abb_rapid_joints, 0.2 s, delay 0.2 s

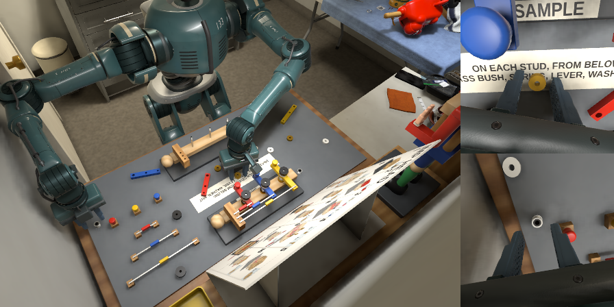R joints 117 91 -119 95 89 -87 5, 370 -533 920, 1 0 -100, 0 100 0, 36. L joints 95 -6 -106 70 -82 76 59, 460 -98 885, 3 0 -100, -27 -96 -1, 36. Torso joints 366. Base. Camera 857 -430 1699, -48 36 -80, 58 82 2
T_ROB_R: MoveAbsJ [116.9,90.6,-118.9,95.5,89.4,-87.5,4.8], vmax, fine, tool0;
T_ROB_R: g_MoveTo 35.9;
T_ROB_L: MoveAbsJ [94.5,-5.7,-105.6,70.5,-81.7,76.0,59.2], vmax, fine, tool0;
T_ROB_L: g_MoveTo 35.7;
Set_torso [366.2];
Set_base [0.0,0.0,0.0];

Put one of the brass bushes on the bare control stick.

T_ROB_R: MoveAbsJ [116.9,90.5,-119.0,95.4,89.5,-87.4,4.8], vmax, fine, tool0;
T_ROB_L: MoveAbsJ [93.8,-6.6,-105.5,68.2,-80.5,77.3,57.3], vmax, fine, tool0;
Set_base [-0.2,0.1,0.0];
